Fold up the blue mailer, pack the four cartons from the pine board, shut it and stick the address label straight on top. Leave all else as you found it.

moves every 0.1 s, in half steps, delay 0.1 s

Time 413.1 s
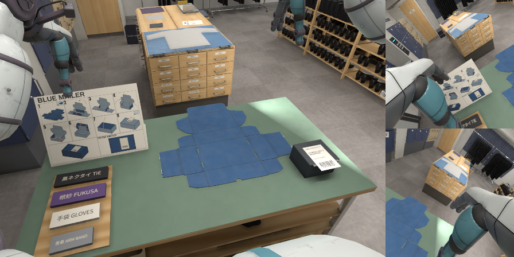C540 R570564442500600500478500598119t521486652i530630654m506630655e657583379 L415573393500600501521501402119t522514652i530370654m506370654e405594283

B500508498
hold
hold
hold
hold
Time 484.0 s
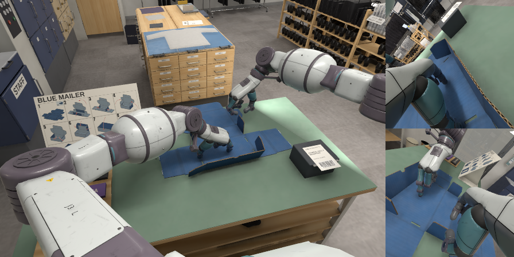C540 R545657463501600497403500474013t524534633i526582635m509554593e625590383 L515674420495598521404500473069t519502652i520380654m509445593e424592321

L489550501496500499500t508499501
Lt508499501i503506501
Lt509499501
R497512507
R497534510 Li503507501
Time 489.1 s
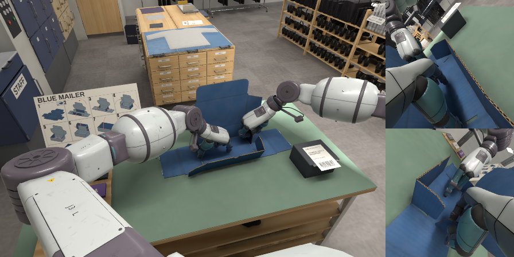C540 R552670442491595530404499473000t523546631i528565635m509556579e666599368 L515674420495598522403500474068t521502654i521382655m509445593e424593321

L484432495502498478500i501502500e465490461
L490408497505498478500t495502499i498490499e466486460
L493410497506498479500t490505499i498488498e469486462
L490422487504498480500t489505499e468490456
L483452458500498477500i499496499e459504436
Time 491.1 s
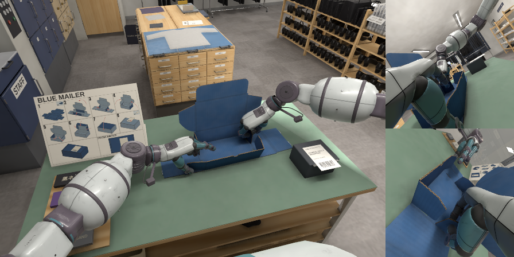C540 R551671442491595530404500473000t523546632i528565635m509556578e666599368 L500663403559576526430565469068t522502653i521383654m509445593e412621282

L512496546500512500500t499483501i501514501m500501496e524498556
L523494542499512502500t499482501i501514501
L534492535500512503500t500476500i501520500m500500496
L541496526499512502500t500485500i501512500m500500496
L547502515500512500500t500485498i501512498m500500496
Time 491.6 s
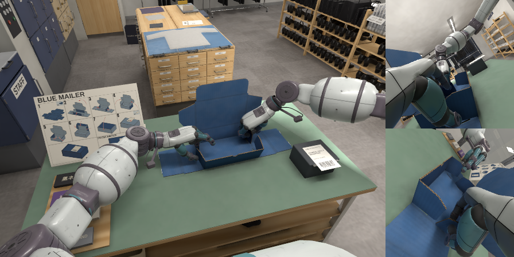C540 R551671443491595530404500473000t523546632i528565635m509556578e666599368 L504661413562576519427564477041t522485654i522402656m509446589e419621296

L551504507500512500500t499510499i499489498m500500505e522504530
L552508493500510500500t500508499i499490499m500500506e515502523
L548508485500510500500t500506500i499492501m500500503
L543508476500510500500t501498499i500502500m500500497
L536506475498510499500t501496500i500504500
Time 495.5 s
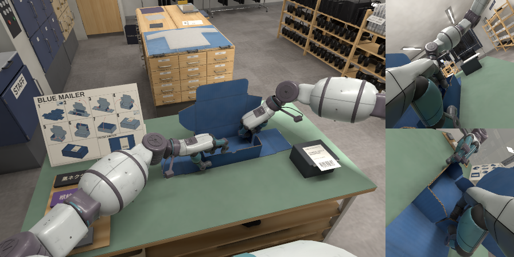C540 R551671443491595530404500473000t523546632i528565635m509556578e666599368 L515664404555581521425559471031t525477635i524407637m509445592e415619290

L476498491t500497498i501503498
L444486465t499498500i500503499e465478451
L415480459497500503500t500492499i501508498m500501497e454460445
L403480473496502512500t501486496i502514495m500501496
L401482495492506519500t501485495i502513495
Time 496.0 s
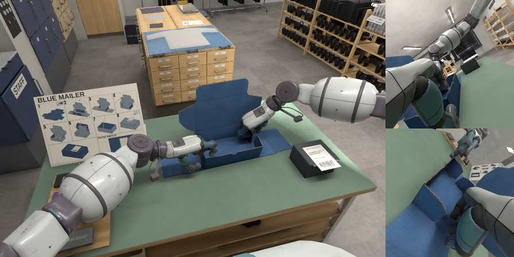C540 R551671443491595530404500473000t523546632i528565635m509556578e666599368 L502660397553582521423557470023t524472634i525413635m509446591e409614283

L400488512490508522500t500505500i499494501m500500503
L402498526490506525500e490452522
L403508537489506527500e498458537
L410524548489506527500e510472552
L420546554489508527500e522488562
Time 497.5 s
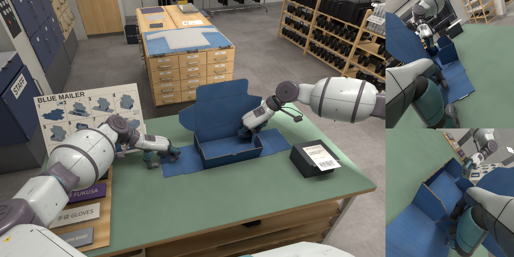C540 R551671443491595530404500473000t523546632i528565635m509556578e666599368 L466678411518598505405518473026t524473632i525410635m509446593e413605299

L521516509t500501502
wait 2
Lt499499501
L508512506t499498501
L502504510
L502498510t498498501
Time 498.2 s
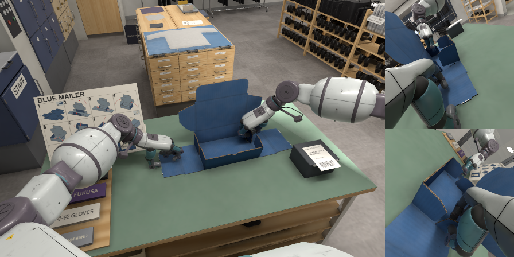C540 R551671443491595530404500473000t523546632i528565635m509556578e666599368 L467678412517598504405518473028t525476634i525410635m509446593e414605300

L504490508t498497500
L505478507e494484501
L508468506t499496499
L511460506t499496498
L517454508t499495498
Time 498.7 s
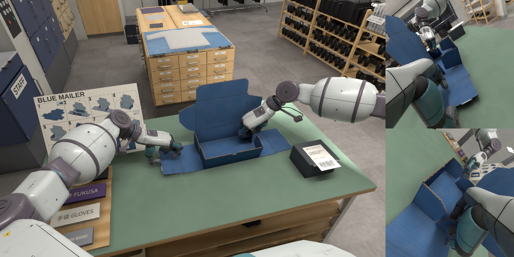C540 R551671443491595530404500473000t523546632i528565635m509556578e666599368 L468673412518598505406519473028t524476635i525410635m509446593e412603300

L524446512
L534442512
L543442517t500496499e500474516
L550446517t501501500e504474521
L556454520e508480525
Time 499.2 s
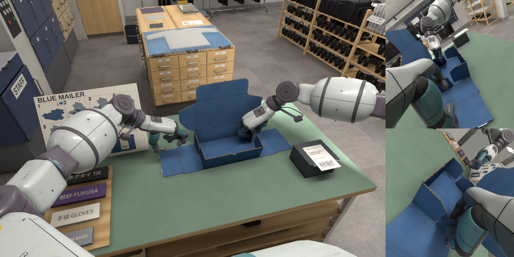C540 R551671443491595530404500473000t523546632i528565635m509556578e666599368 L474658414518598505406519473024t523471633i525410635m509446593e411597302

L559462519t501503500
L558470521
L556480520t500501500
L552492519502502491500
L550500517504502485500e516518513
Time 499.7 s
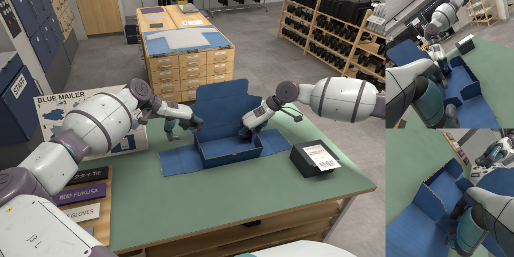C540 R551671443491595530404500473000t523546632i528565635m509556578e666599368 L489648418518598504405519473026t524474633i525410635m509446593e415594309

L550506517505502481500e515524510
L553504520505500481500
L559506519505500481500
L563502520505500481500
L559512519504500483500
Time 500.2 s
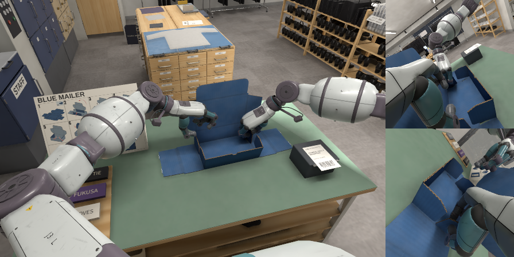C540 R551671443491595530404500473000t523546632i528565635m509556578e666599368 L504647422533594508409534476026t524474633i525410635m509446593e420601313

L550518517504500485500e524530512
L528518513
L503506505
L461490494499498502500
L427478485498500506500
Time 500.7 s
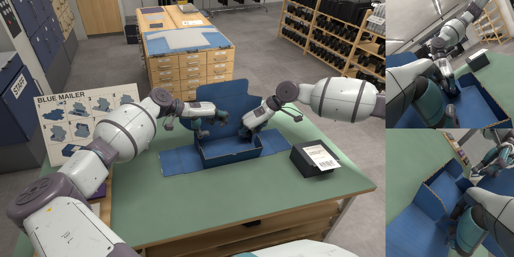C540 R551671443491595530404500473000t523546632i528565635m509556578e666599368 L515649425542590511413543477026t524474633i525410635m509446593e424606315

L423478484498500509500e464470471
L437488485497500507500e472472477
L446492490497500507500e477476481
L444492490497500507500e479480481
L424496482495500509500e475478474
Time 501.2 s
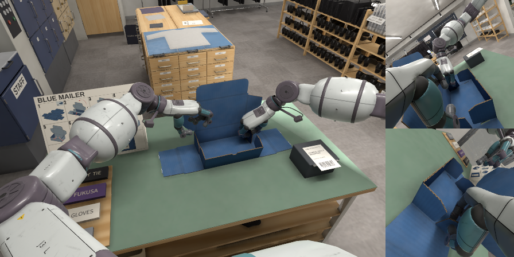C540 R551671443491595530404500473000t523546632i528565635m509556578e666599368 L498643420536593510411538476026t524474633i525410635m509446593e417600308

L410496481497500510500e473474470
L436500487497500507500
hold
hold
L502504507
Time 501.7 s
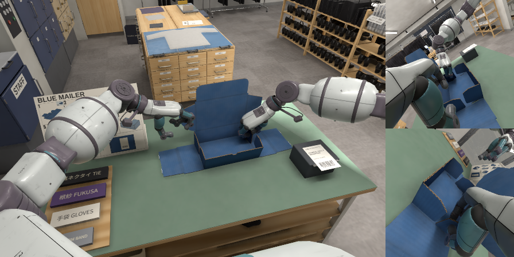C540 R551671443491595530404500473000t523546632i528565635m509556578e666599368 L482642416531595508408532475026t524474633i525410635m509446593e411596302

hold
hold
hold
L499504504
hold
hold
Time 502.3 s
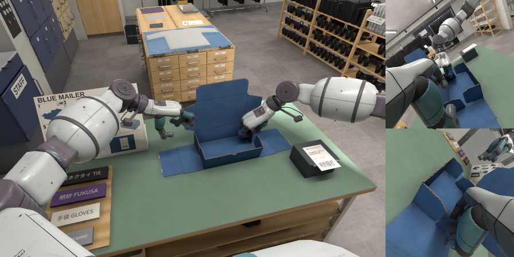C540 R551671443491595530404500473000t523546632i528565635m509556578e666599368 L482642416530595508408531475026t524474633i525410635m509446593e412596303

L466524498498500506500
L432546492496500512500
L420566487496500515500e490500484
L431574490496502515500e493504489
L448586494496502515500e501512498
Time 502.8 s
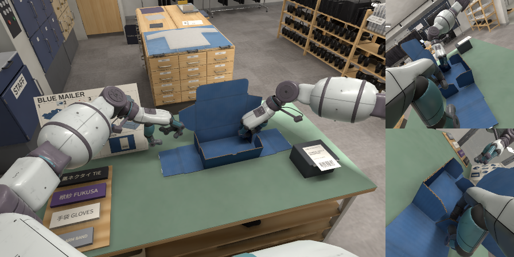C540 R551671443491595530404500473000t523546632i528565635m509556578e666599368 L469652413523597506406523475026t524474633i525410635m509446593e410596300

L467596499496500515500e509520505
L485602503496500515500e515524510
L496602502494500513500e518524512
L503572503498500509500
L502538504
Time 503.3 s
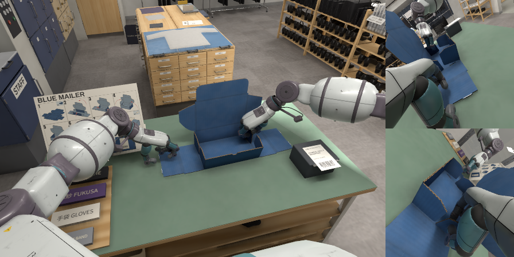C540 R551671443491595530404500473000t523546632i528565635m509556578e666599368 L463676412511599502404511475026t524474633i525410635m509446593e413602302

L503522503
L505520504
L512518507
L522516510
L528514510t500500502
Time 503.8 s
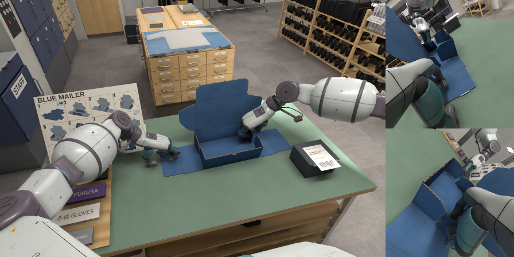C540 R551671443491595530404500473000t523546632i528565635m509556578e666599368 L464679413510599503404510474026t524474632i525410635m509446593e414603303

L524514509498500499500
L515514507t500501502
hold
hold
Lt500499501
hold
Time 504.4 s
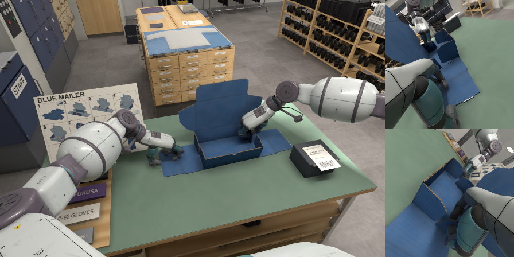C540 R551671443491595530404500473000t523546632i528565635m509556578e666599368 L467679414509600502404509474027t524475633i525410635m509446593e415603304

hold
L506510502t500498501
L504502501
L503496503
L503492503t501497500
L502484504t501496499
L503478505
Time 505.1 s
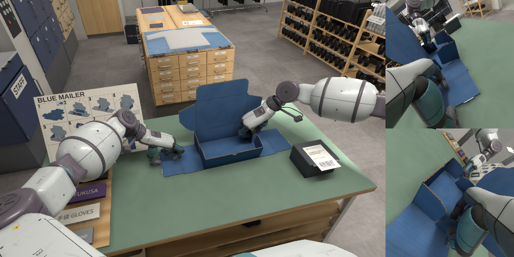C540 R551671443491595530404500473000t523546632i528565635m509556578e666599368 L467678413510600502404510474028t524476635i525410635m509446593e415603304

L503486505t501496498
hold
Lt500496498
Lt500496498
L505500504
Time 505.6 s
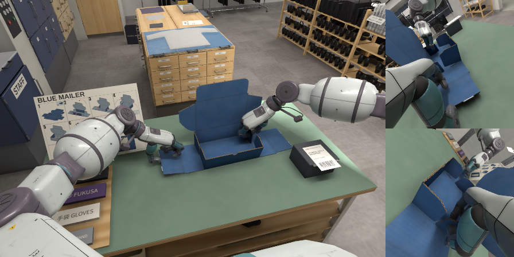C540 R551671443491595530404500473000t523546632i528564635m509556578e666599368 L467674413510599502404510474027t524475634i525410635m509446593e414602303

L506490505e496488502
L509478505
L512466507500500497500t500496499
L517458508
L524454509501500496500
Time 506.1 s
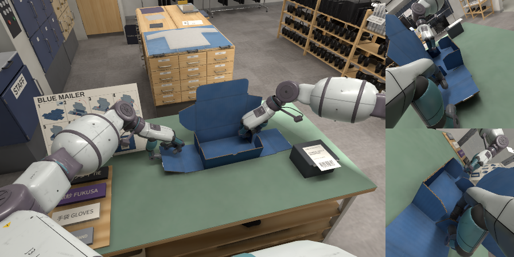C540 R551671443491595530404500473000t523546632i528564635m509556578e666599368 L468669414511599503404511474026t524474633i525410635m509446593e413600303

L530450511501500493500
L540448514501500493500t500497499e501484511
L547446518501502493500t499500500e505482517
L552450519501500493500t500503501e508486519
L556460520501500493500t500503501e511494519
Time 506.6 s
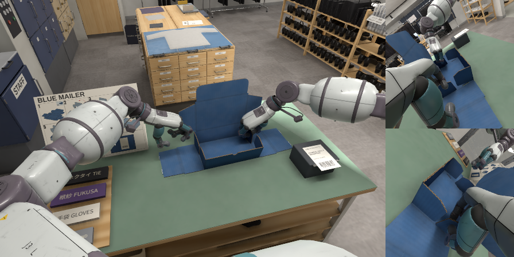C540 R551671443491595530404500473000t523546632i528565635m509556578e666599368 L478654416516599504405516475023t524471632i525410635m509446593e413596305

L558470521e514496524
L556480520501500496500e515498523
L553490517502500491500
L551500513504500485500
L551508513504500483500
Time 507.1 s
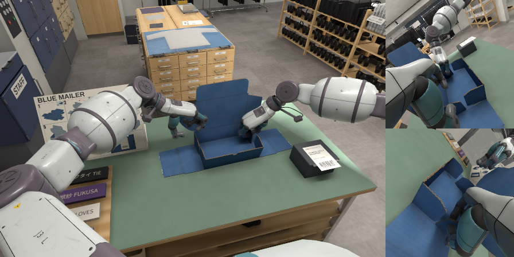C540 R551671443491595530404500473000t523546632i528565635m509556578e666599368 L493647420522597505406522475026t524474633i525410635m509446593e416595311

L553504517505500481500
L560500521505500481500e520528514
L562504522505500481500e523530513
L560512521504500483500e526534513
L550520517504500485500e525534510
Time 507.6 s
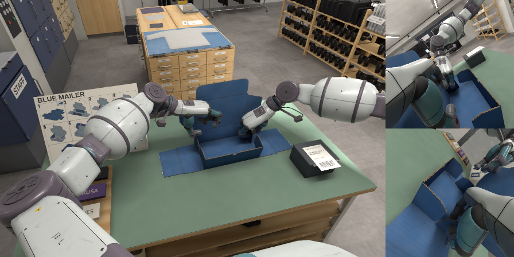C540 R551671443491595530404500473000t523546632i528565635m509556578e666599368 L509647424538592509411539477026t524474633i525410635m509446593e422603314

L528516513502500491500
L502504507
L461490494499500502500
L429480483498500506500
L421478483498498509500e461468469
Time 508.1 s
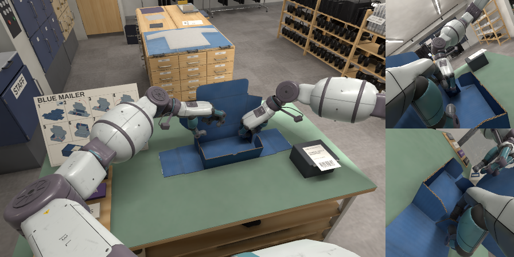C540 R551671443491595530404500473000t523546632i528565635m509556578e666599368 L510647424541591510412542477026t524474633i525410635m509446593e424607314

L436486487497500507500e470472476
L446492490498500506500e478478482
L444494490497500507500e479480481
L424494485497500510500e473474476
L411498480496500512500e471474472
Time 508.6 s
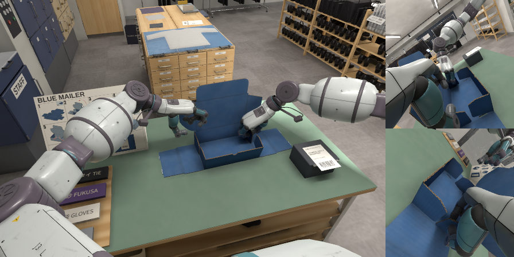C540 R551671443491595530404500473000t523546632i528565635m509556578e666599368 L490642419533594509409535476026t524474633i525410635m509446593e414599306

L439502487
L477502500497502503500
hold
hold
hold
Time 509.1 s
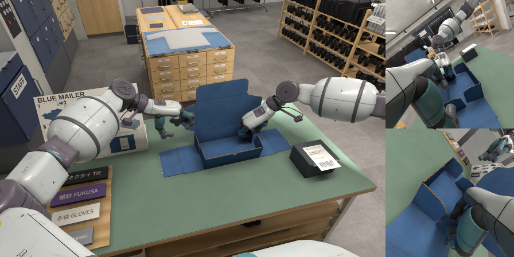C540 R551671443491595530404500473000t523546632i528565635m509556578e666599368 L482642417530595507408531476026t524474633i525410635m509446593e412597303

hold
L466524498498500506500
L435548491497500510500
L424568490496498512500e488502483
L436576490496500515500
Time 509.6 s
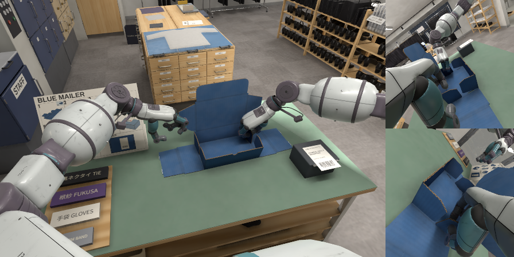C540 R551671443491595530404500473000t523546632i528564635m509556578e666599368 L471650414525597506407525475026t524474633i525410635m509446593e411597301

L454586496496500515500
L472594500496500515500
L487604500496500515500e516522513
L497598503496500515500e519520515
L502570504497500510500e514516511
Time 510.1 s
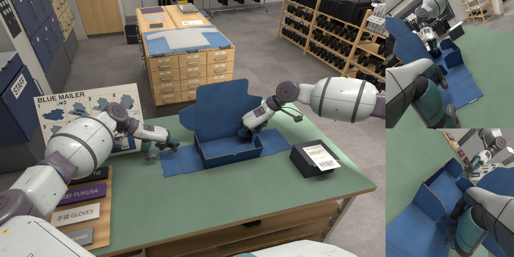C540 R551671443491595530404500473000t523546632i528565635m509556578e666599368 L464672413513599503404514475026t524474633i525410635m509446593e412601301

L502540504
L502522504
L502518504
L511518506
L521516509
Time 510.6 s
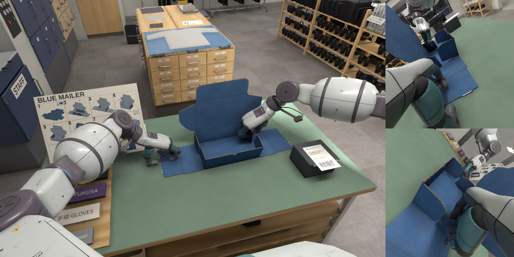C540 R551671443491595530404500473000t523546632i528564635m509556578e666599368 L464679413510599502404510474026t524473632i525410635m509446593e415604303

L528514510
L525514507
L518514507t499500501
Lt500499501
L512508504
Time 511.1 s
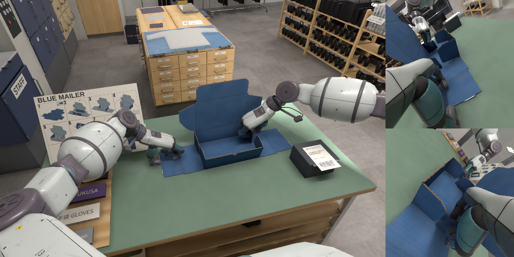C540 R551671443491595530404500473000t523546632i528564635m509556578e666599368 L467679414509600502404509474028t524476633i525410635m509446593e416604304

L510502503
L509494502
L507488503t500497500
L502488504t499496499
L497494503t499495498
